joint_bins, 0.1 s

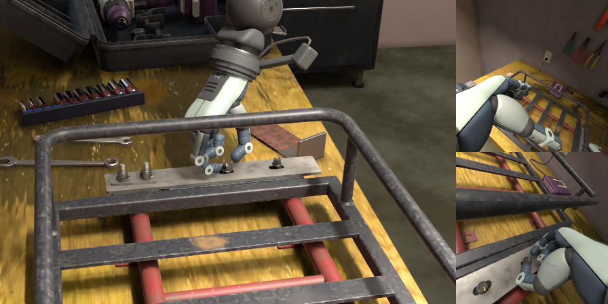R joints 134 6 4 97 -8 -6 -1, 583 -155 977, -11 22 -97, 99 9 -9, 10, tips 14 24 90, 14 56 92, 5 37 62, -8 34 55. L joints 158 49 66 103 57 -16 30, 517 159 1352, 33 -78 -53, -86 -48 17, 81, tips 13 10 103, 18 -89 104, 3 -89 105, -11 -90 102. Torso joints 756. Camera 1046 505 1470, -50 -71 -50, -83 56 2

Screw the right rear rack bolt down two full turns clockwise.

122 132 125 115 113 111 106 32 128 128 128 128 128 128 128 128 128 128 128 128 128 128 128 128 128 128 128 255 128 128 128 128 128 128 128 128 128 128 128 128 128
